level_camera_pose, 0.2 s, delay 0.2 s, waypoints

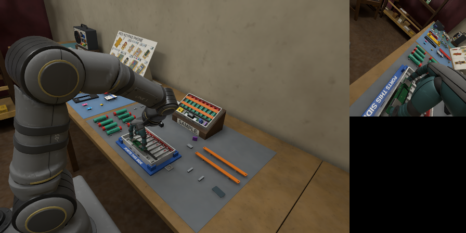R -104 454 567, -6 99 -10, -68 3 73, 41, tips 13 4 105, 13 77 106, 6 38 52. Base. Camera 508, 3 52 86, 100 -6 0
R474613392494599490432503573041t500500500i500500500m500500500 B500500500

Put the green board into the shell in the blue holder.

R474616392494599490432503573026t501509500i500489500m500500501
